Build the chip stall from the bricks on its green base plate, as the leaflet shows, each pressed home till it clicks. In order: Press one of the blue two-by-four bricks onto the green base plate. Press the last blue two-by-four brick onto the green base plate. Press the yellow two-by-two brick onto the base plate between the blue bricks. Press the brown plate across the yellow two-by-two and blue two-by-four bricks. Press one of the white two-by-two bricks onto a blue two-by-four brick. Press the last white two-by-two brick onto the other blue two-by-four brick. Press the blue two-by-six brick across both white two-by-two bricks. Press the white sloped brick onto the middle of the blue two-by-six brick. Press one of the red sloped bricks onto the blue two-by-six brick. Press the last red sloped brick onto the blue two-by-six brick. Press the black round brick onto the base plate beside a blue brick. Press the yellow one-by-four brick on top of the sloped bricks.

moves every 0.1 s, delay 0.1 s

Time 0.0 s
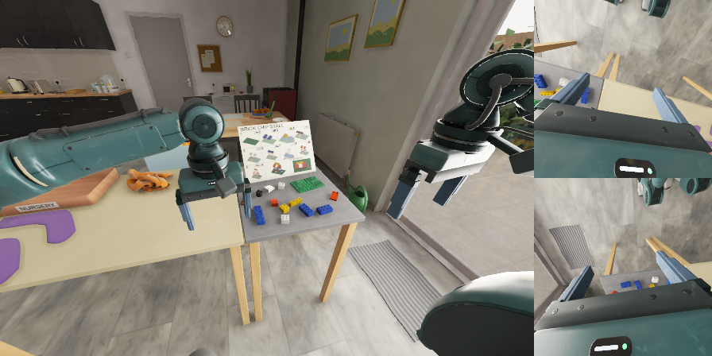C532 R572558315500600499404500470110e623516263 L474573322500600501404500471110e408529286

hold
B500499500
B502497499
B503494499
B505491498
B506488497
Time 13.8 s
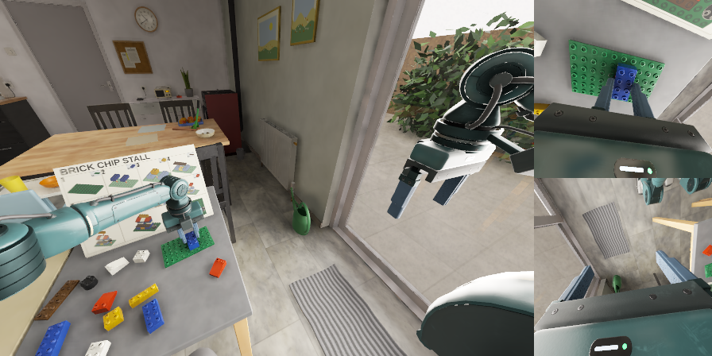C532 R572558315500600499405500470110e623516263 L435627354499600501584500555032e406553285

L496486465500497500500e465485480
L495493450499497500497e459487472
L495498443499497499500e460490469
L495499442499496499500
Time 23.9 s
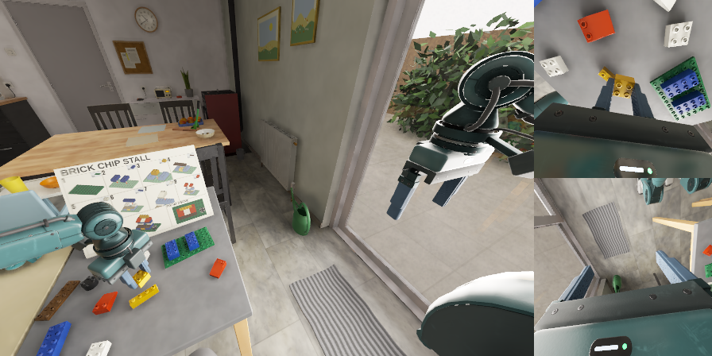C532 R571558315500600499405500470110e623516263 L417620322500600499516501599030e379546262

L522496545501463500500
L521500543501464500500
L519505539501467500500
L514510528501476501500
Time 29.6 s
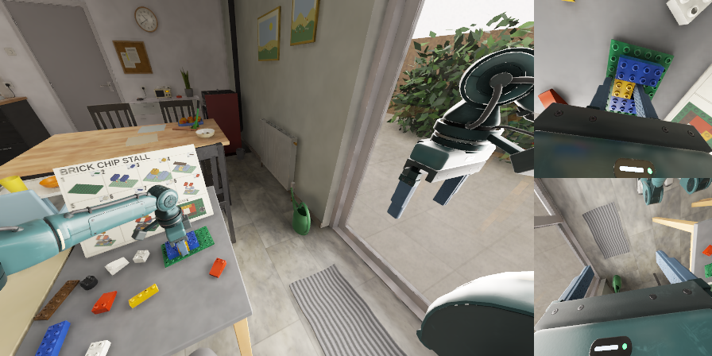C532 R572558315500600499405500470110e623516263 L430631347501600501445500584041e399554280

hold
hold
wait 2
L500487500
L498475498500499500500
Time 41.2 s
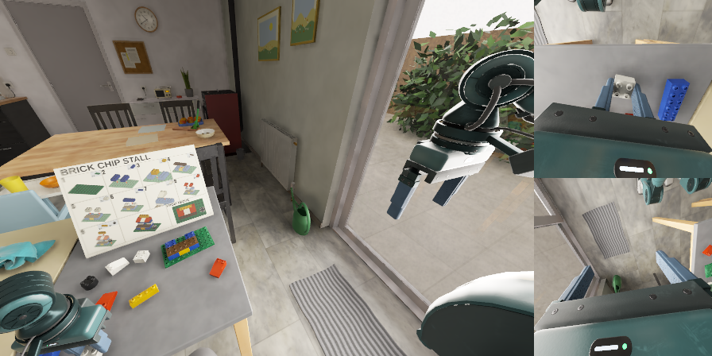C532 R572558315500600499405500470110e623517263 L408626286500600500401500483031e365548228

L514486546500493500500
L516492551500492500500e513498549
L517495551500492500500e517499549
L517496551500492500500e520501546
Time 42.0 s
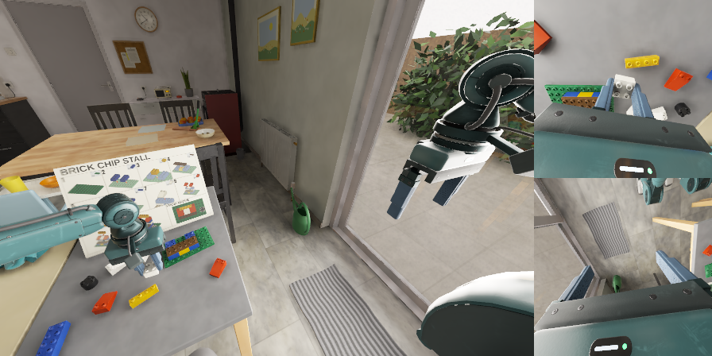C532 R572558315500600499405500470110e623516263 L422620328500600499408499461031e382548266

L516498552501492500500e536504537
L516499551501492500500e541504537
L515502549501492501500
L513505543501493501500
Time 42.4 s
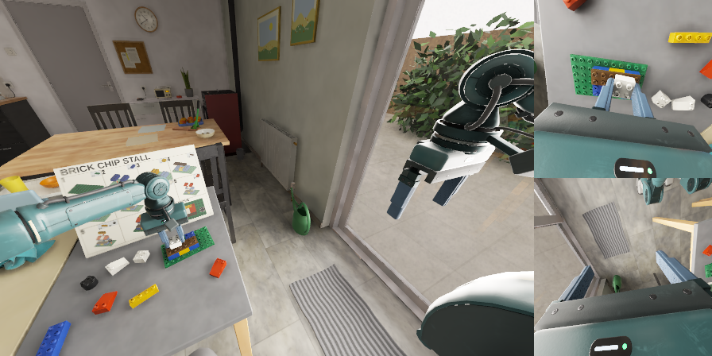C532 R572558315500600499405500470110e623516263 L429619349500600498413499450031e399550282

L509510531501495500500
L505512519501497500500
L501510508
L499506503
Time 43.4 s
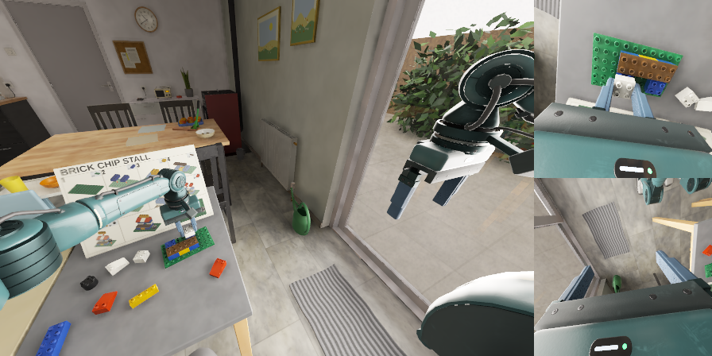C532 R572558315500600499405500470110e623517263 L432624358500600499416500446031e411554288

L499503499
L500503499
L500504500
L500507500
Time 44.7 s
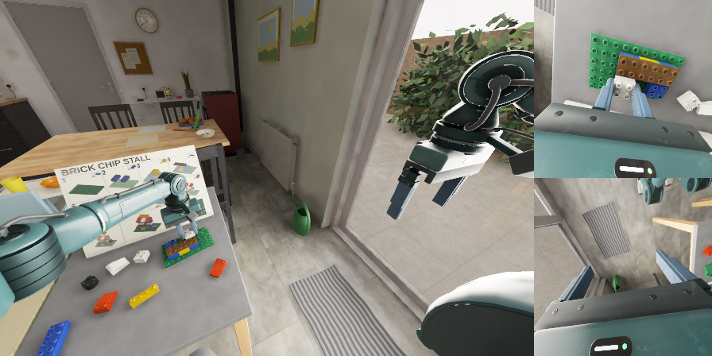C532 R571558315500600499405500470110e623517264 L432627358500600499417500445031e411555288

L500501500500500500511
hold
hold
L500499500
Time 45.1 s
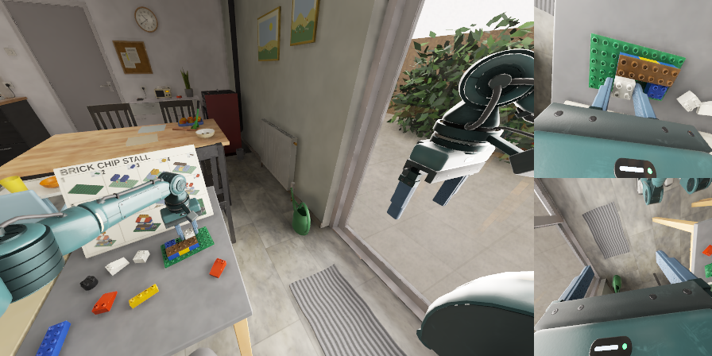C532 R572558315500600499405500470110e623516263 L432627358501600499417500445042e411556287

hold
hold
hold
hold
L500489500
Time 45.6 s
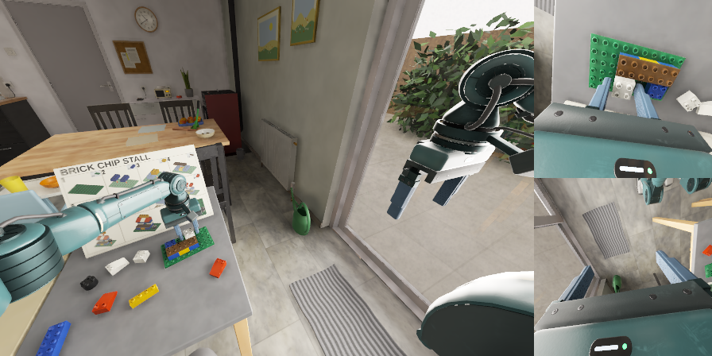C532 R572558315500600499405500470110e623516263 L432627358500600499417500445042e411555287

L500477500
L497465498500498500500e489479498
L491462494500494500500e483477495
L476471486500486500500e471483486
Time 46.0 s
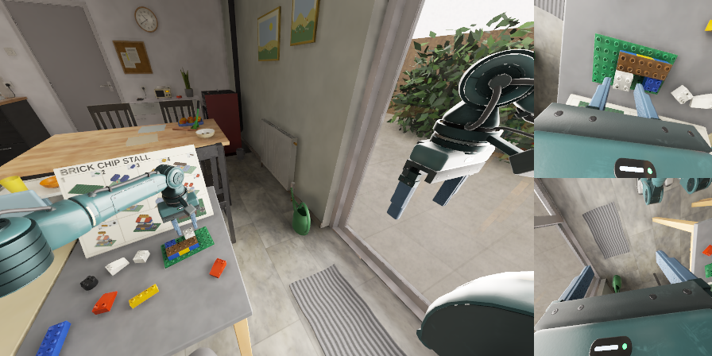C532 R572558315500600499405500470110e623517263 L431616357500600499418500443042e406548286

L463486479500479499506e464489480
L455498476500475499500e462495474
L456505475500474500500
L457512475499475500500
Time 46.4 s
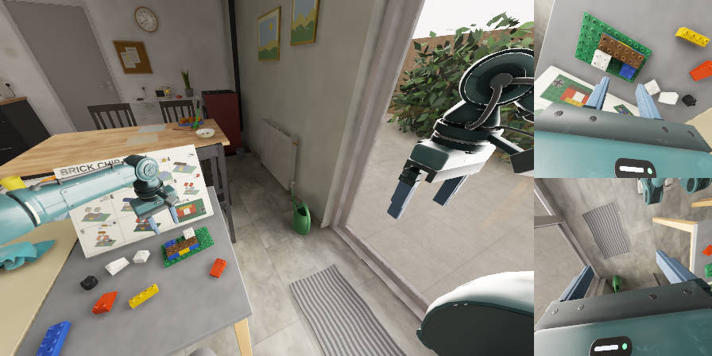C532 R572558315500600499405500470110e624517263 L418610350501600500435500424048e395545279

L459517477500477500500
L467523482500481500500
L477526487500487501500
L489523494500493501500
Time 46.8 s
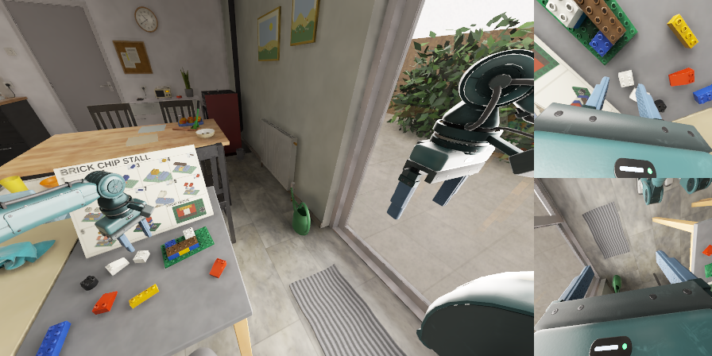C532 R572558315500600499405500470110e624517263 L400619340501600500466500406048e383550267

L496518498
L500510500
hold
hold
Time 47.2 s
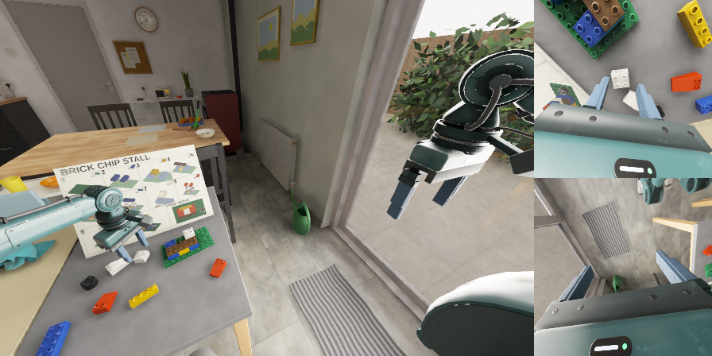C532 R572558315500600499405500470110e624517263 L398625339500600500470500405048e383552267

hold
L500501502500490500500
L500503503500480500500e503499504
L500504502500476500500
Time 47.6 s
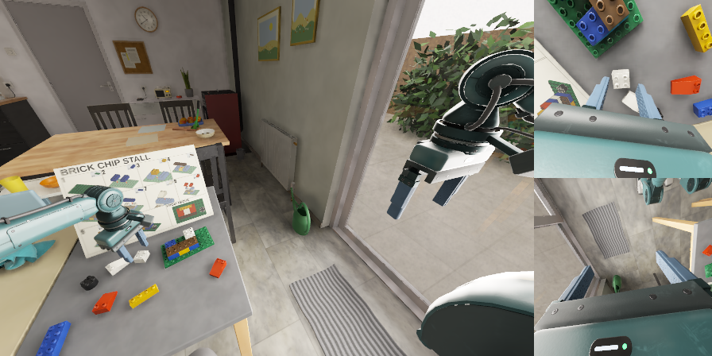C532 R572558315500600499405500470110e624517263 L398626340500600500483500401048e384552268

L499505502500477500500
L500510501500486500500
L500514501500495500500
L500514500
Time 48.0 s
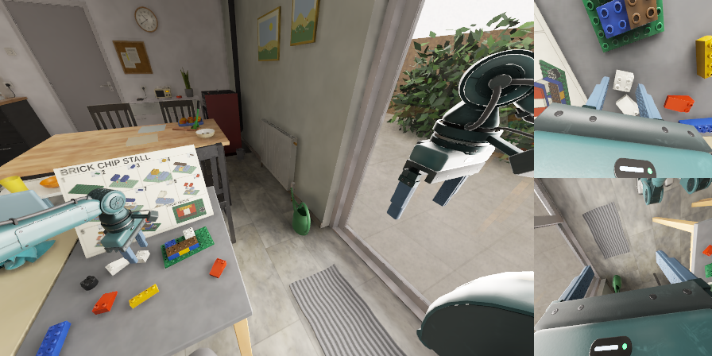C532 R572558315500600499405500470110e624517263 L398629340500600500505500400048e385553268

L500512500500500500472
L500508500
L500505500
hold
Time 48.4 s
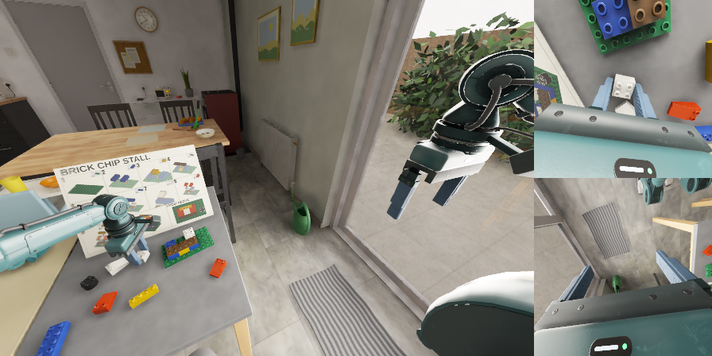C532 R572558315500600499405500470110e624517263 L398633340500600500506500400032e386556269

hold
hold
L500489500
L501476500500502500500
L507468503500510500500e497482500
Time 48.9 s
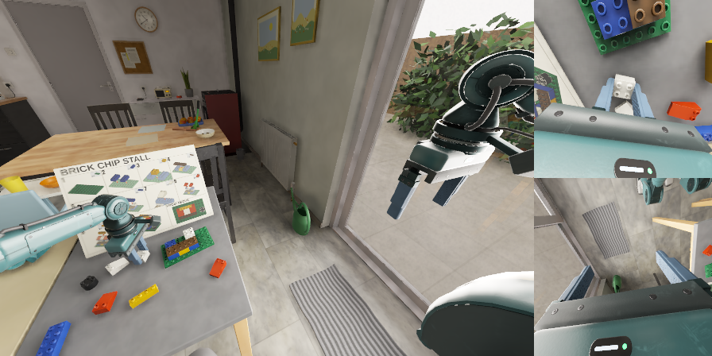C532 R572558315500600499405500470110e624517263 L398630340500600500505500400031e385554268

L514470506500519500500
L521480509500528500500
L524490510499534500500
L525498511499536500500
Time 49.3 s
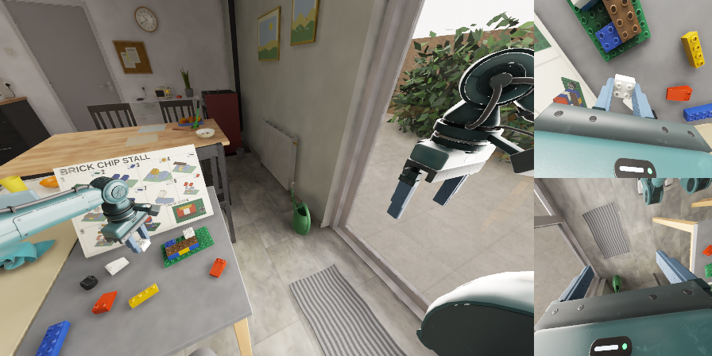C532 R571558315500600499405500470110e623516263 L403620343500600500480500402031e386549270

L525501511500536500500e515500515
L524504510500535499500e515501514
L522506509500532499500e514503511
L517510507500524500500
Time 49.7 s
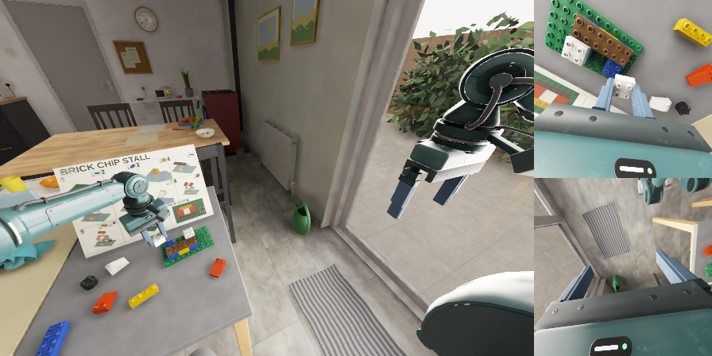C532 R572558315500600499405500470110e623516263 L415620347500600499429500429031e394550277

L511511505500515500500
L505509502500508500500
L501505501
hold
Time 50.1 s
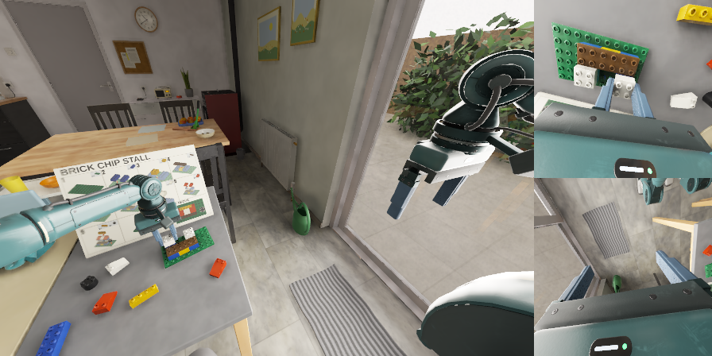C532 R572558315500600499405500470110e623517263 L419624349500600499417500445031e396552279

hold
hold
L500501500
L499502500501500500500
hold
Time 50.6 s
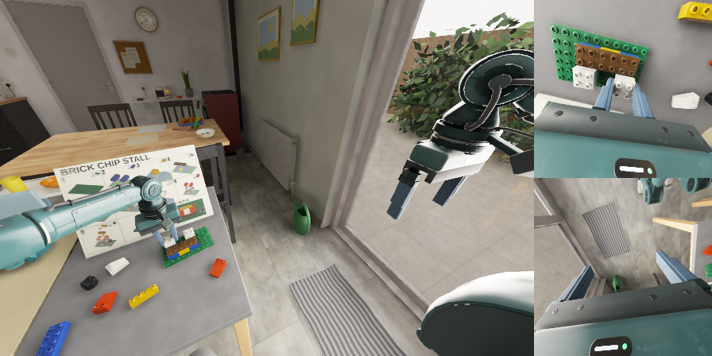C532 R572558315500600499405500470110e623517263 L419625349500600500416500445031e396553279

L499502500
L500503500
L500504500
L500505500
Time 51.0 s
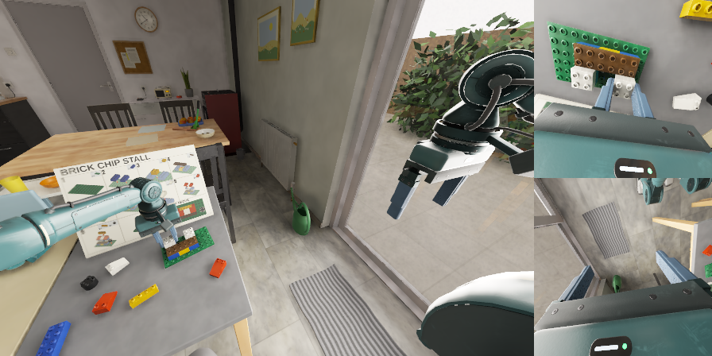C532 R572558315500600499405500470110e623517263 L418626349500600500416500445031e396553279

L500508500
L500510500
L500510500
hold
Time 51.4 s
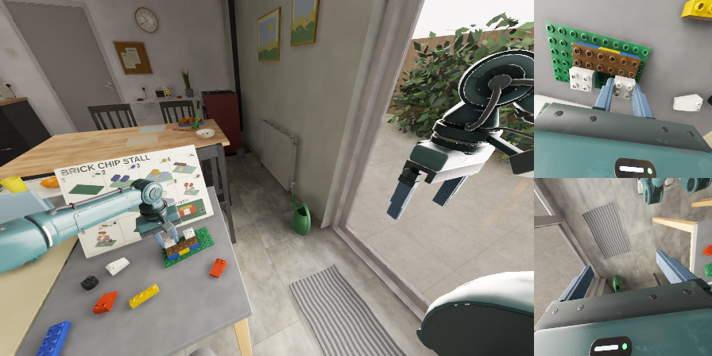C532 R571558315500600499405500470110e623517264 L418627349500600500416500445031e396554279

hold
hold
L500506500
L500502500
L500501500
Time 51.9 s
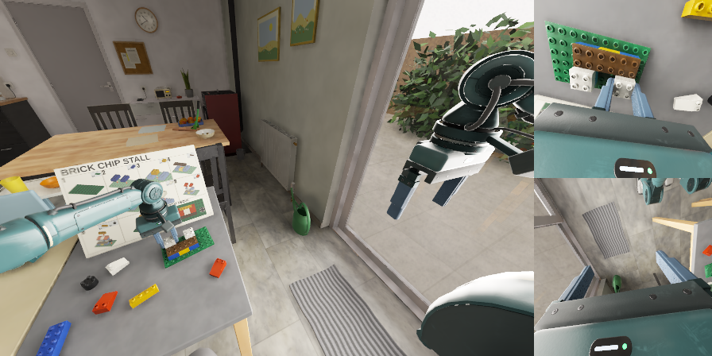C532 R571558315500600499405500470110e623517263 L418627349500600500416500445031e396554279

L500500500500500499511
hold
hold
hold
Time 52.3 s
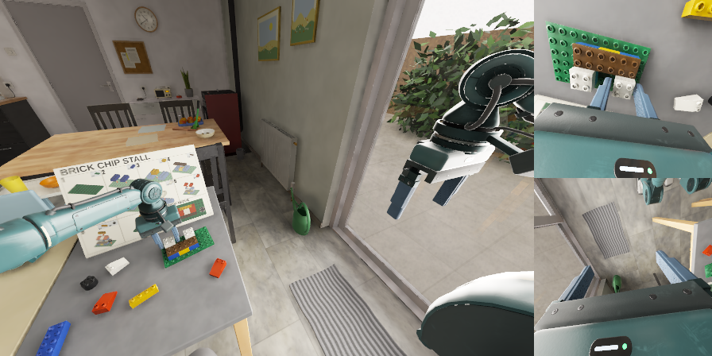C532 R572558315500600499405500470110e624517263 L418627349501600500416501445042e396554279

hold
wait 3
L500489500
L500476499
L498464495e490479496
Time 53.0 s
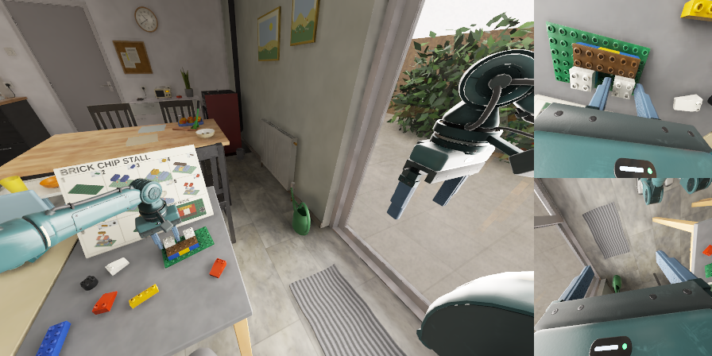C532 R572558315500600499405500470110e624517263 L418624349501600500417501445042e395552278

L494462488499501500500
L485472474499502500500
L478487461500503500506
L474498455500504500500
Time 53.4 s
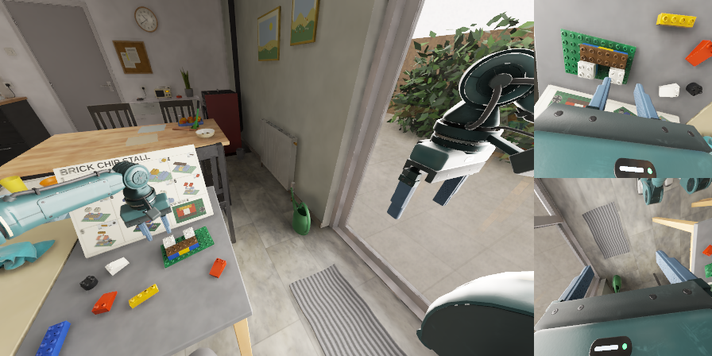C532 R571558315500600499405500470110e623517263 L414610341500600500415500447042e384544269

L473502454499504500500
L474505454499504499500
L474506453499503499500e475498455
L473506454500503500500e479496455
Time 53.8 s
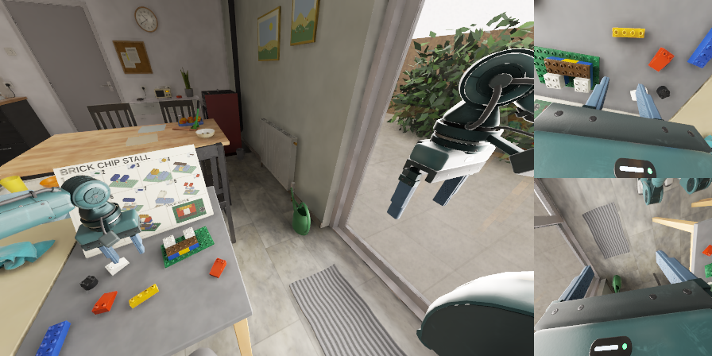C532 R572558315500600499405500470110e623517263 L402611322501600500413501452048e372544250

L473506454500504500500
L474506454499504500500
L474506454499503500500
L474506455500503500500
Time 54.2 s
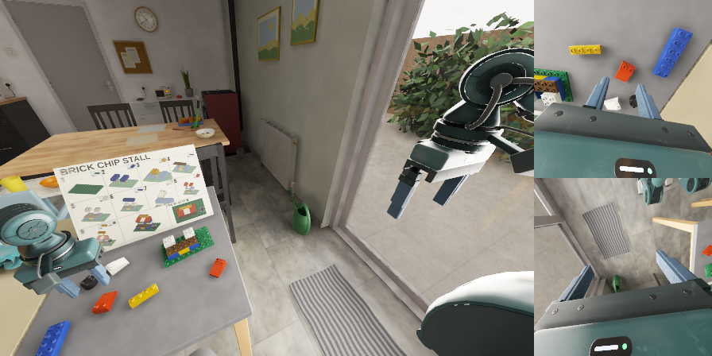C532 R572558315500600499405500470110e624517263 L391613303500600500410500456048e365544230

L475508457500504500500
L480515464
L485522475499502500500
L492523487
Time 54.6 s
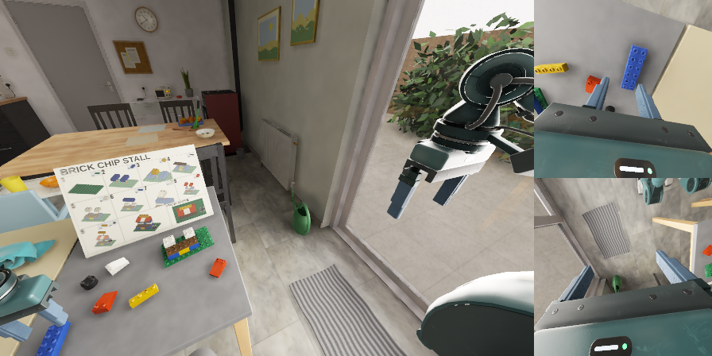C532 R572558315500600499405500470110e624517263 L381618287500600500408500460048e364545214

L497519496
L500511500
hold
hold
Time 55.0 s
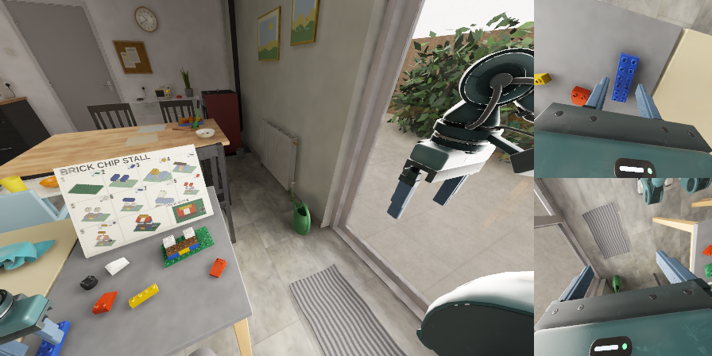C532 R572558315500600499405500470110e623517263 L380625284500600500408500461048e364546214

hold
L499508500
L498517500
L499518500
